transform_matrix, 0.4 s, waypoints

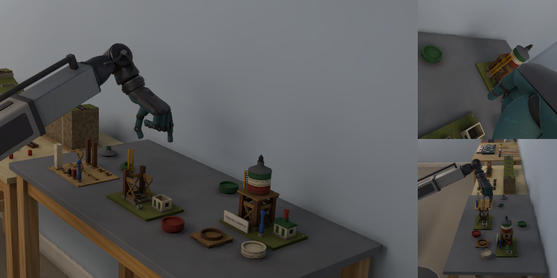R 716 -65 188, -1 1 -100, 47 -88 -1, 43, tips 15 5 122, 15 90 122, 6 36 86, -9 32 78, -18 32 70. Base. Camera -386 -1318 678, 69 66 -28, 70 -71 5
matrix: 0.882 0.471 -0.007 0.716 0.471 -0.882 0.005 -0.065 -0.004 -0.008 -1.000 0.188; gripper: 0.043; thumb: 0.015 0.005 0.122; index: 0.015 0.090 0.122; middle: 0.006 0.036 0.086; ring: -0.009 0.032 0.078; little: -0.018 0.032 0.070
base: 0.000 0.000 0.000

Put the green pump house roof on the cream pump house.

matrix: 0.598 0.802 -0.001 0.739 0.802 -0.598 0.009 -0.009 0.007 -0.007 -1.000 0.205; little: -0.018 0.033 0.071
